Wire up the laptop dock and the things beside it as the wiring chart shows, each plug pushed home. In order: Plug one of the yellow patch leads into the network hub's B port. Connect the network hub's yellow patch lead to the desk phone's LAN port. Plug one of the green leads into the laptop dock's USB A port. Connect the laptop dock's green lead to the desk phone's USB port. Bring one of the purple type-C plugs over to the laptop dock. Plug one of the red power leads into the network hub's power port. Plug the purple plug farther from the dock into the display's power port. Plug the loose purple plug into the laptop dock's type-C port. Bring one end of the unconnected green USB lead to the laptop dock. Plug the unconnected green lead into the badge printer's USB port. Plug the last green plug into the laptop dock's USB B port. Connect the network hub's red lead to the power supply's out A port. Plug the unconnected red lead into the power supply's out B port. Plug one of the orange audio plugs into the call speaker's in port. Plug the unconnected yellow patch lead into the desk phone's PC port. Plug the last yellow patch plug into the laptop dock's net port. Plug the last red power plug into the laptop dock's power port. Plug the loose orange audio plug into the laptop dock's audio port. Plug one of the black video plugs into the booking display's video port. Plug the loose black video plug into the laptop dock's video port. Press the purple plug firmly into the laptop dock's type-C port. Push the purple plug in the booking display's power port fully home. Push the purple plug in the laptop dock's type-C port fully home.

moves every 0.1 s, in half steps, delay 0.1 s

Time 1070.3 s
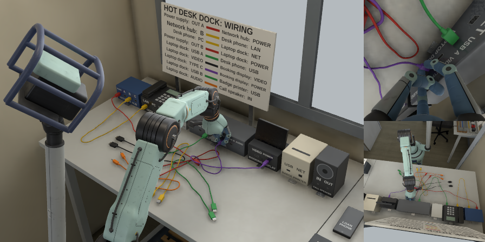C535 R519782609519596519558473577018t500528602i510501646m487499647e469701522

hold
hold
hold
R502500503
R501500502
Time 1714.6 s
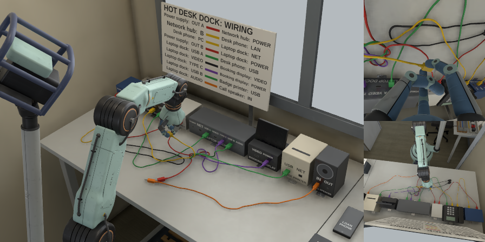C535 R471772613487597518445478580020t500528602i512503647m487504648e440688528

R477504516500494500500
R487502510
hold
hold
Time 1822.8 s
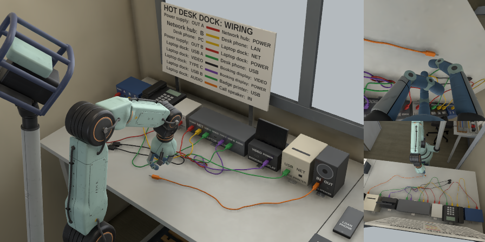C535 R463778572483598514421478558028t500529602i516509646m483510646e427676503

R496520500500488500500
R495520499500488500500
R495520499500488500500
R496520498500488500500
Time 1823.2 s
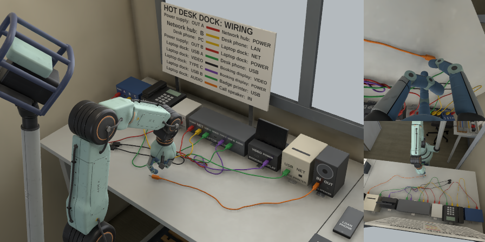C535 R461782572481598512417478550028t500528602i516509646m483510646e429677505

R497518499500490500500
R497516499500490500500
R496514500500490500500
R497512499500494500500
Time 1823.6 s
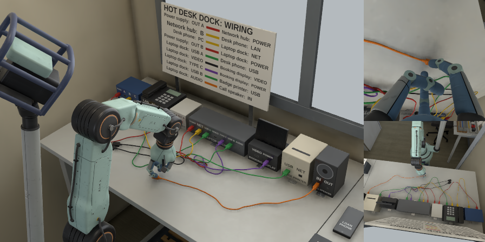C535 R461786572480597510413478543028t500529602i516509646m483510646e430678507

R499508498500496500500
hold
hold
hold
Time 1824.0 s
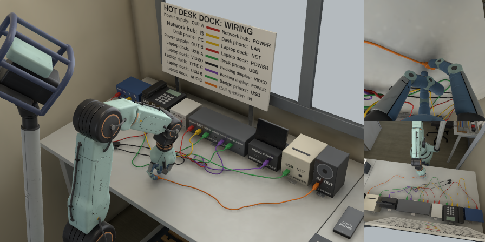C535 R460788572480597509411478540028t500529602i516509646m483510646e431678508

hold
R499502503
R499506503
R498508501
R500508500
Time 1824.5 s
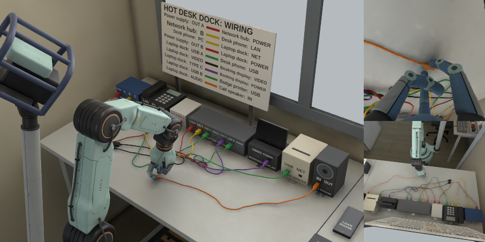C535 R460788572480597509411478540028t500528602i516509646m483510646e431678508

R500508500
R500510500
R500500500i501500501
Rm501500501
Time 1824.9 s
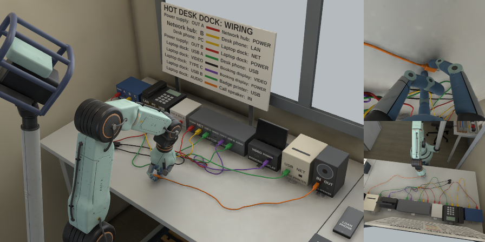C535 R460790572480597509411478540028t500529602i516509646m483510646e431678509

Ri501500502
Ri500500501
hold
Ri501501500
hold
R500500500i502501500
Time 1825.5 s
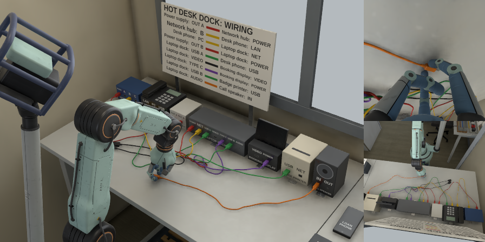C535 R460789572480597509411478540028t500529602i516510647m484510647e431678509

Rm499500499
hold
Ri499500500m499500500
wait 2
Ri491495500m508495500
Ri492495500
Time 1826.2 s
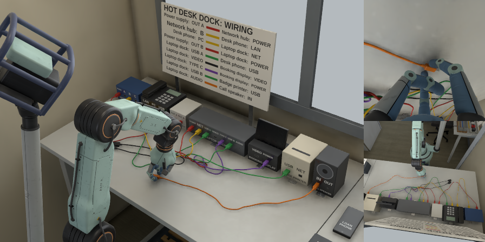C535 R460789572480597509411478540029t500529602i516510647m483510647e431678509

Ri489493499m507496500
Ri487491497m507497499
R500502500i485489495m510496497
Ri483488492m515496495
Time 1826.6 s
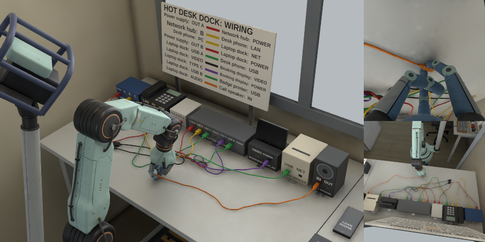C535 R460789572479597509411478540020t500528602i510506649m487505649e431678508

Ri484489488m519496492
Ri488494491m523498489
Ri491500494m525500487
Ri490508494m525502487
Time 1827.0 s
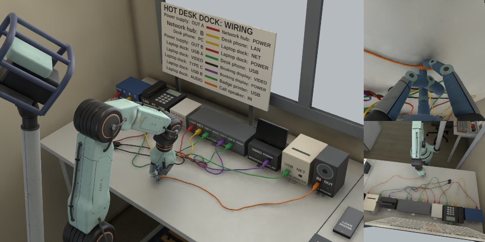C535 R460789572480597509411478540018t500528602i511499647m489504648e431678508

Ri487513494m524502487
Ri483512492m522500487
Ri477508491m518494487
hold
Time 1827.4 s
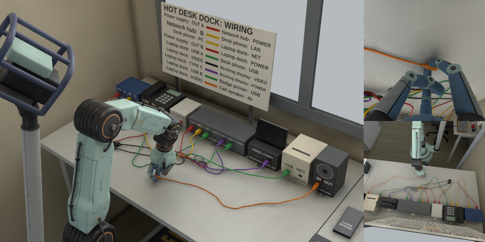C535 R460789572480597509411478540024t500529602i517511648m495511646e431678508

hold
hold
hold
Ri486491493m489506508
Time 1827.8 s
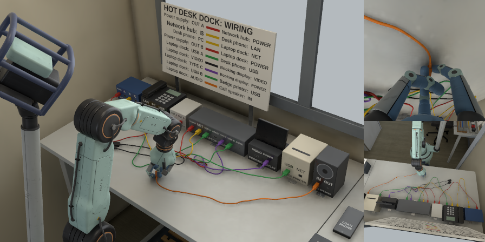C535 R460789572480597509411478540021t500529602i504522645m504499637e431678508

Rm481504511
Ri497497499m483504511
Ri498497499m494504504
hold
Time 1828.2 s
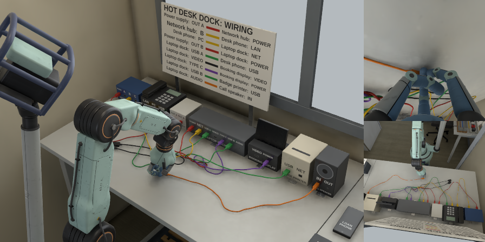C535 R460789572480597509411478540020t500529602i495516641m491503646e431678508

hold
Ri523494505m491507500
hold
Ri518496504
hold
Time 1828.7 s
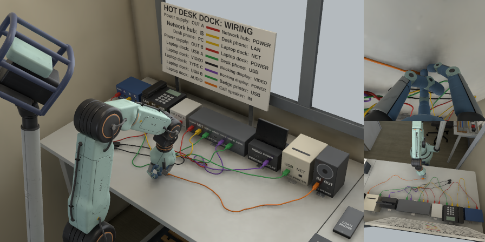C535 R460789572480597509411478540024t500529602i511510645m486508646e431678508

hold
hold
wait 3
R498494501
R495488503
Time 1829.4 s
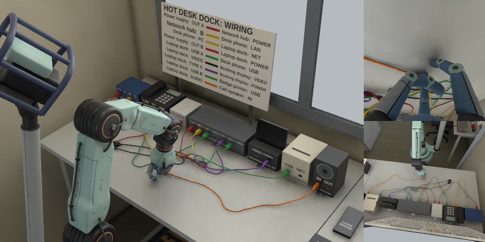C535 R460789572480597509411478540030t500529602i518510646m482510647e431678508

R493482504
R491480505
R490480503
R490482503
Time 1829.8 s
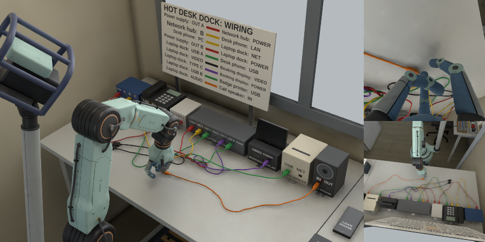C535 R458786573480598509411478540030t500529602i518510646m482510647e430678507

R493484504
R495486503501500502500
R497492502
hold
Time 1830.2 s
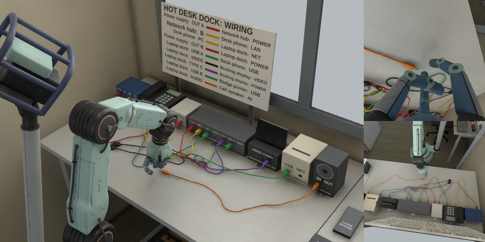C535 R457782573479597510411477540030t500529602i518510646m482510647e429677505

hold
R500500500
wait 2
R509502504500504500500
R520502511500510500500
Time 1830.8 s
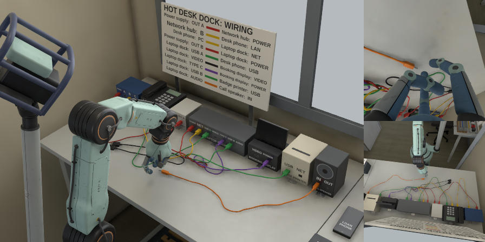C535 R457782573479597510411477540030t500529602i518510646m482510647e428677505

R529502518499516498500
R534504519497520499500
R528504516500516500500
R518502511500508500500
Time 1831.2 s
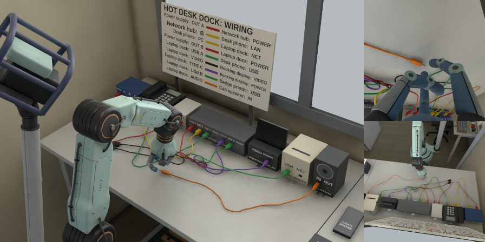C535 R462782577481597511416478550030t500529602i518510646m482510647e431678508

R509500504
hold
R500500500
hold
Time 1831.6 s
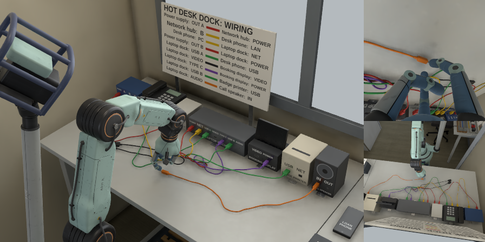C535 R465782578481597511418478553030t500529602i518510646m482510647e432679510

Ri499499500m501499500
hold
hold
Ri499500500
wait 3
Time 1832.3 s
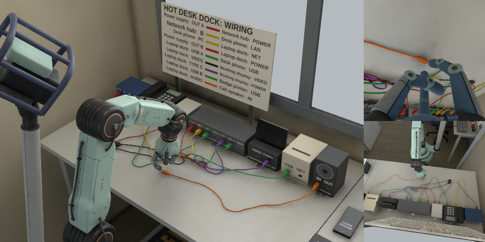C535 R465782578481597511418478553028t500528602i517509646m483509647e432679510

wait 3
R502502499
R503506498
R505508497500498500500
R507508496
R507508496502498499500
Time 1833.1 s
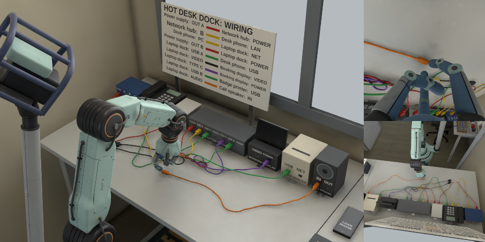C535 R466783578481597511417478552028t500528602i516510646m483509647e433679510

R504508495
R504508495500498500500
R507508496
R506508499
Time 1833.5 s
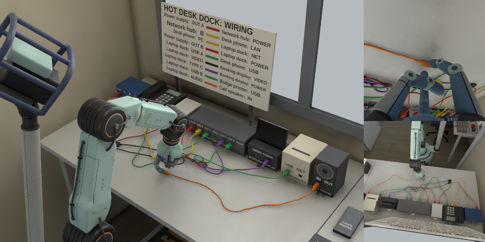C535 R467785577481597512417478551028t500529602i516510646m483509647e433679511

R502510499
R500510500
R500510500
R500510500
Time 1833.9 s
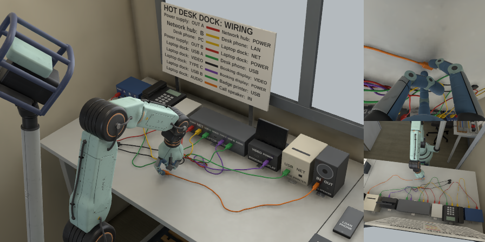C535 R468787576481597512417478551028t500528602i516510646m483509647e434680512

R500512500
R500512500
R500510500
R500500500
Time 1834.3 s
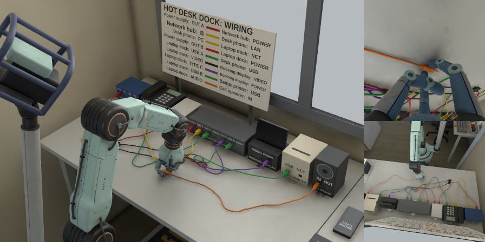C535 R468789577481597512417478551028t500529602i516510646m483509646e435680513

Ri500500501
hold
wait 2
Ri501500500
Ri502500500
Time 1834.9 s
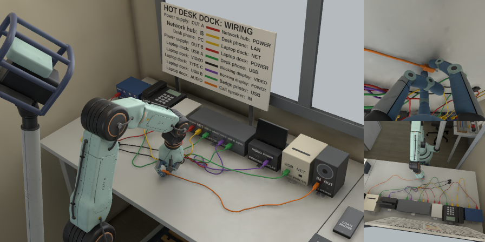C535 R468789577481597512417478551028t500529602i516510647m483509647e435680513

R500500500
R500498500i503500500
Ri501500500
Ri499500500
hold
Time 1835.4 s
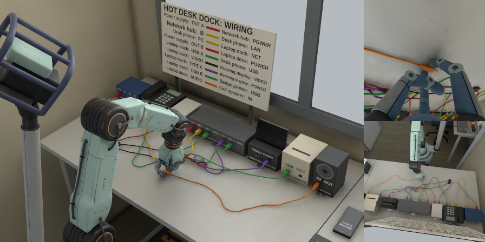C535 R468789577481597512417478551029t500529602i518510647m483509647e435680512

hold
Ri491495500m508496500
hold
Rm507496500
Ri493497499m507496499
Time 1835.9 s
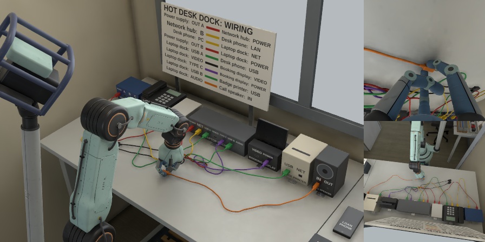C535 R468789577481597512417478551022t500528602i512507648m487507648e435680512

Ri490496497m510495497
R502502499i487495495m513494495
Ri484494493m516494493
Ri482494490m518495490
Ri481495489m519496489
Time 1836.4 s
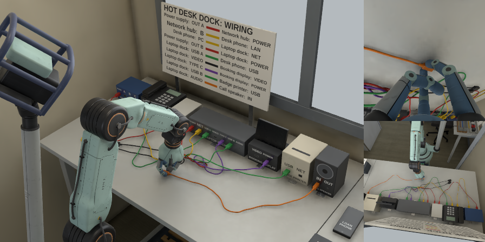C535 R468789577481597512417478551019t500528602i511504648m489504648e435680512

Ri480498489m520498489
Ri479500488m521501488
hold
R500498500
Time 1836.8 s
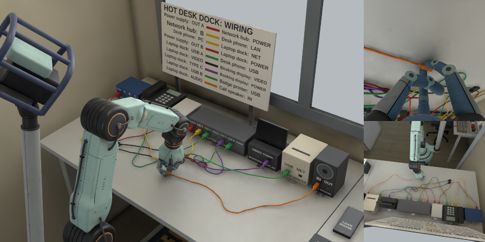C535 R468789576481597512417478551018t500529602i511503647m489504647e435680512

R499486503500502500500
R499472505500506500500
R500464507500508500500
R502464508500510500500
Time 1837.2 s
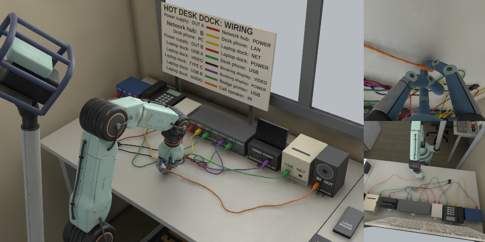C535 R468786577481597512418478552019t500528602i511505647m489505647e434680511

R506468506501514502500
R508470507501516502500
R513474506500518500500
R517480506500522500500
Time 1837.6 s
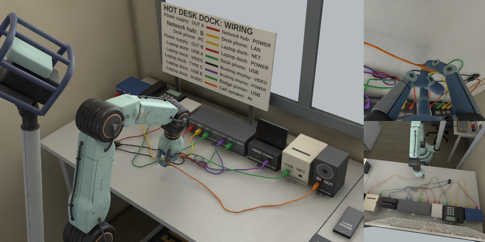C535 R469778579482597514423477560019t500529602i511505647m489505647e432679509

R519484505500524500500
R524486505500526500500
R528490504500528500500
R531496505500530500500
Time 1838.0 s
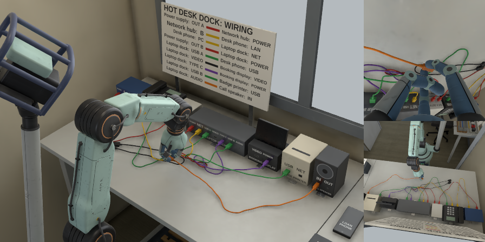C535 R473774580485597517435477573019t500529602i511505647m489505647e432678508

R533498504500530500500
R535500505500530500500
R535500505500530500500
R537500504500532500500
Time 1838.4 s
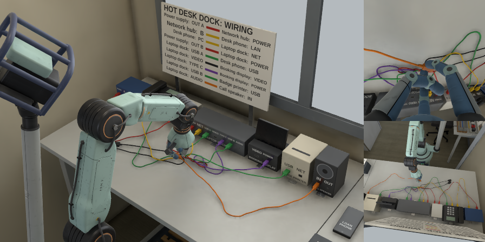C535 R481774581489597520454477586019t500529602i511505647m489506647e433679510

R538500506501530497500
R536498507501528497500
R534496506500528500500
R534496506500528500500
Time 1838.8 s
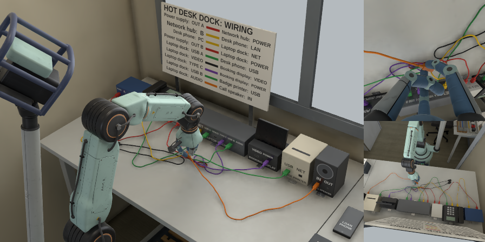C535 R489774582494597522475477594019t500529602i511505647m489506647e436680512

R534496506500526500500
R531494505500526500500
R530494503500528500500
R528494504502530499500
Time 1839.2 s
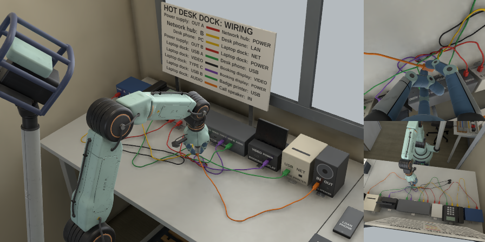C535 R496773583498597522495478597019t500528602i511505647m489506647e438682513

R525496504502532499500
R525496504500532500500
R524498502500536500500
R523500500499538498500
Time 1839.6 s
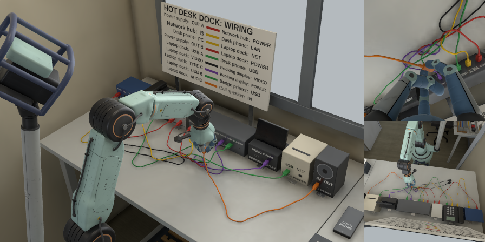C535 R503771584504597522519477596019t500529602i511505647m489506647e440682515

R521500500499542498500
R518502499500544500500
R519504496502544499500
R519504496502542499500
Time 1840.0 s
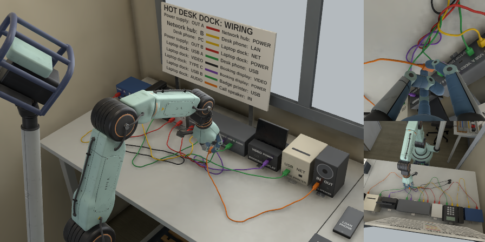C535 R508772584511597519548478585019t500529602i511505647m489506647e441683516

R520504498500540500500
R521506497500536500500
R523506496500530500500
R524504498500524500500
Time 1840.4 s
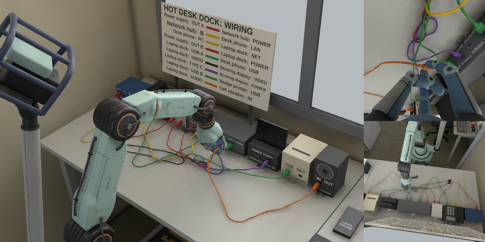C535 R512773583517597516571477566019t500529602i511505647m489506647e442684517

R527504498500516500500
R530504499500510500500
R534502499500502500500
R536502498499492498500
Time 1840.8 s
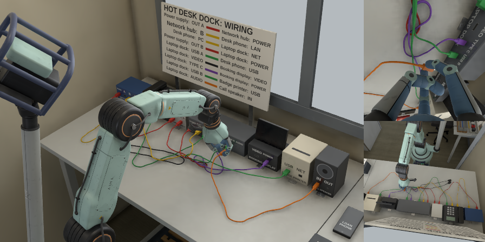C535 R518774582518597513580478556019t500529602i511505647m489506647e445686519

R535502500499486498500
R538500501500482500500
R538500501500480500500
R536500502502480499500
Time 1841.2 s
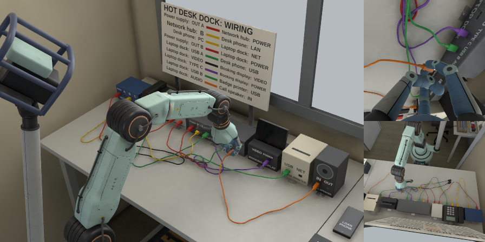C535 R526774582517597514574478563019t500528602i511505647m489506647e450689521

R533498501502480499500
R531498501500482500500
R519500501
hold
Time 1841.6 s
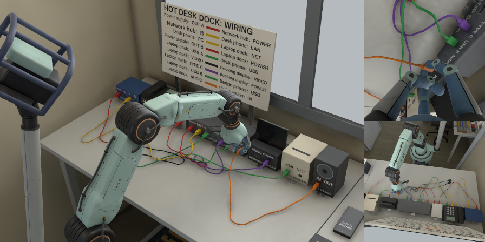C535 R534774583515597517564477574019t500529602i511505647m489506647e456693523

hold
hold
hold
R492506502502500499500
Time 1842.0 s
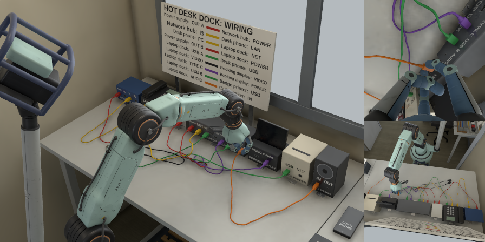C535 R534774583514597517563477574019t500529602i511505647m489506647e456693523

R482512506503502498500
R477514509503504498500
R477516509503506498500
R481520511505506497500
